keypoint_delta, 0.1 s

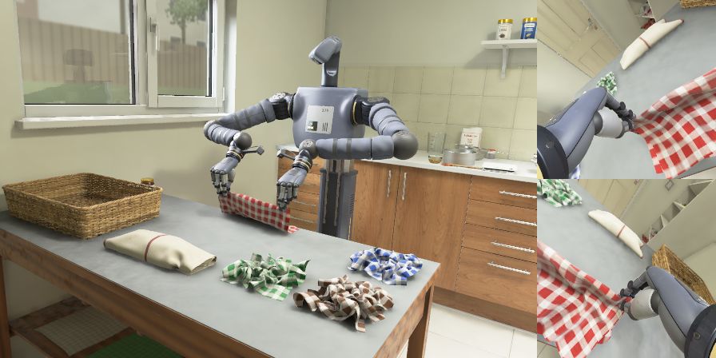R -151 367 1458, -6 99 -9, -57 -11 -82, 0, tips 14 36 125, 24 48 125, 6 48 126, -10 43 56, -22 42 51. L 65 366 1304, -6 99 -9, 56 11 82, 0, tips 15 -38 125, 25 -49 125, 7 -52 127, -10 -43 56, -22 -42 51. Base. Camera 463, 1 21 98, 100 -4 0

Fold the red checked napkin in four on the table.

R508476514497501495499500494t506539479i493481490m497480486r500500500l501499500 L512476516498500499498500499t506457477i492519491m497522486r500500500l500500500 B500500500
